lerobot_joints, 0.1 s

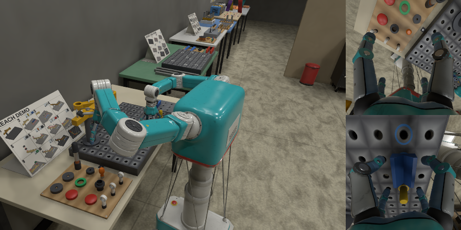R joints 78 26 -68 104 -101 94 125, 381 -25 46, -1 1 -100, -82 57 1, 94, tips 0 -54 123, 53 0 123, 0 54 123, -54 0 123. L joints 104 107 -83 122 -66 95 37, 332 419 241, 1 0 -100, 100 0 1, 126, tips 0 73 123, 73 0 123, 0 -73 123, -73 0 123. Torso joints 381. Base. Camera -312 1070 868, 39 -77 -50, -87 -48 7
{"right_j1.pos": 77.6, "right_j2.pos": 26.1, "right_j3.pos": -67.9, "right_j4.pos": 103.7, "right_j5.pos": -100.6, "right_j6.pos": 94.3, "right_j7.pos": 125.1, "right_grip.pos": 75, "right_thumb_x.pos": 0.0, "right_thumb_y.pos": -54.1, "right_thumb_z.pos": 122.8, "right_index_x.pos": 53.3, "right_index_y.pos": 0.0, "right_index_z.pos": 123.0, "right_middle_x.pos": 0.0, "right_middle_y.pos": 53.5, "right_middle_z.pos": 123.2, "right_ring_x.pos": -53.9, "right_ring_y.pos": 0.0, "right_ring_z.pos": 122.9, "left_j1.pos": 104.4, "left_j2.pos": 106.8, "left_j3.pos": -82.7, "left_j4.pos": 121.7, "left_j5.pos": -65.8, "left_j6.pos": 95.4, "left_j7.pos": 36.7, "left_grip.pos": 100, "left_thumb_x.pos": 0.0, "left_thumb_y.pos": 72.7, "left_thumb_z.pos": 123.1, "left_index_x.pos": 72.8, "left_index_y.pos": 0.0, "left_index_z.pos": 123.1, "left_middle_x.pos": 0.0, "left_middle_y.pos": -72.8, "left_middle_z.pos": 123.1, "left_ring_x.pos": -72.8, "left_ring_y.pos": 0.0, "left_ring_z.pos": 123.1, "t1.pos": 381.1, "forward.pos": 0.0, "left.pos": 0.0, "turn_left.pos": 0.0}

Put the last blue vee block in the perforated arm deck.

{"right_j1.pos": 78.9, "right_j2.pos": 30.1, "right_j3.pos": -65.3, "right_j4.pos": 105.1, "right_j5.pos": -97.4, "right_j6.pos": 96.1, "right_j7.pos": 123.1, "right_grip.pos": 76, "right_thumb_x.pos": 0.0, "right_thumb_y.pos": -54.9, "right_thumb_z.pos": 122.8, "right_index_x.pos": 54.4, "right_index_y.pos": 0.0, "right_index_z.pos": 122.9, "right_middle_x.pos": 0.0, "right_middle_y.pos": 54.6, "right_middle_z.pos": 123.1, "right_ring_x.pos": -55.2, "right_ring_y.pos": 0.0, "right_ring_z.pos": 122.8, "left_j1.pos": 104.4, "left_j2.pos": 106.8, "left_j3.pos": -82.7, "left_j4.pos": 121.7, "left_j5.pos": -65.8, "left_j6.pos": 95.4, "left_j7.pos": 36.8, "left_grip.pos": 100, "left_thumb_x.pos": 0.0, "left_thumb_y.pos": 72.7, "left_thumb_z.pos": 123.1, "left_index_x.pos": 72.8, "left_index_y.pos": 0.0, "left_index_z.pos": 123.1, "left_middle_x.pos": 0.0, "left_middle_y.pos": -72.8, "left_middle_z.pos": 123.1, "left_ring_x.pos": -72.8, "left_ring_y.pos": 0.0, "left_ring_z.pos": 123.1, "t1.pos": 381.1, "forward.pos": 0.0, "left.pos": 0.0, "turn_left.pos": 0.0}
